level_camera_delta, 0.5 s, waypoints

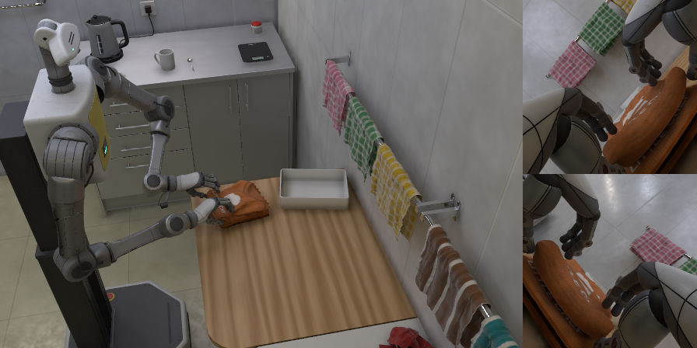R -175 1327 1384, 61 74 29, 48 -63 61, 40, tips 14 22 134, 26 79 136, 7 77 136, -11 79 132. L -235 1326 1513, 60 74 29, -78 63 1, 42, tips 14 -21 134, 25 -80 135, 6 -79 135, -12 -79 132. Base. Camera 1400, -2 63 77, 100 3 0

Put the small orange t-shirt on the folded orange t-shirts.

R488491495500500500505t500499500i499502500m500505499r500504499 L488491495500500500503t500501500i500498500m500498499r500497499 B500500500
